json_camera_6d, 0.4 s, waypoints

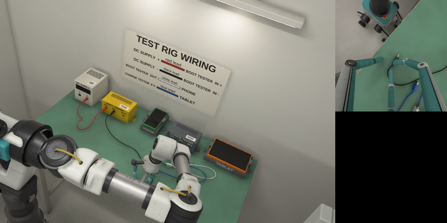R -131 316 1401, -40 62 68, 25 -63 73, 29, tips 0 -30 200, 11 6 198, -18 11 199. Base. Camera 1233, 16 -72 -68
{"arm": {"position": [-0.131, 0.316, 1.401], "rotation": [-0.882, -0.461, -0.097, 0.251, -0.635, 0.731], "gripper": 0.029, "thumb": [0.000, -0.030, 0.200], "index": [0.011, 0.006, 0.198], "middle": [-0.018, 0.011, 0.199]}, "base": [0.000, 0.000, 0.000]}

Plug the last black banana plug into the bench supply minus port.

{"arm": {"position": [-0.131, 0.316, 1.401], "rotation": [-0.882, -0.460, -0.097, 0.251, -0.635, 0.731], "gripper": 0.052, "thumb": [0.000, -0.040, 0.200], "index": [0.025, 0.014, 0.199], "middle": [-0.025, 0.014, 0.199]}, "base": [0.000, 0.000, 0.000]}
